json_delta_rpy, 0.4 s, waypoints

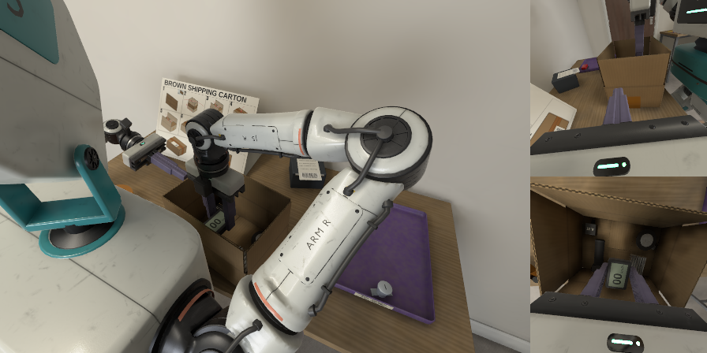R 299 -43 141, 0 -1 -100, -15 -99 1, 51. L 387 154 134, 1 -95 -31, -100 -1 0, 0. Base. Camera -8 -306 642, 67 32 -67, 45 -89 3

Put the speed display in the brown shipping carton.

{"right": {"position": {"x": -5.8, "y": 5.9, "z": -99.1}, "rotation": {"roll": 0.3, "pitch": -0.1, "yaw": 0.1}, "grip": 0.32}, "left": {"position": {"x": -0.1, "y": 0.1, "z": 0.0}}, "base": {"forward": -0.2, "left": -0.1, "turn_left": 0.0}}
